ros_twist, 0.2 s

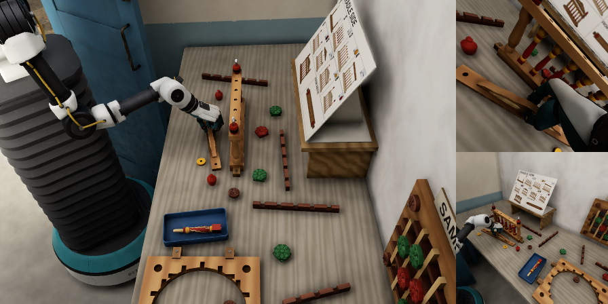R 467 -340 36, 0 0 -100, 93 -38 0, 13, tips 15 29 124, 25 56 126, 6 57 125, -10 40 66, -22 39 60. Base. Camera 42 -1302 1024, 31 61 -73, 86 -51 -6

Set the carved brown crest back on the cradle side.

twist: {linear: {x: 0.000, y: 0.000, z: 0.000}, angular: {x: 0.00, y: 0.00, z: 0.00}}
gripper: {position: 0.000}
thumb: {thumb_x: 0.007, thumb_y: 0.076, thumb_z: -0.025}
index: {index_x: -0.011, index_y: -0.025, index_z: -0.015}
middle: {middle_x: -0.003, middle_y: -0.033, middle_z: -0.013}
ring: {ring_x: 0.000, ring_y: 0.000, ring_z: -0.015}
little: {little_x: 0.004, little_y: 0.003, little_z: -0.013}
cmd_vel: {linear: {x: 0.000, y: 0.000}, angular: {z: 0.00}}
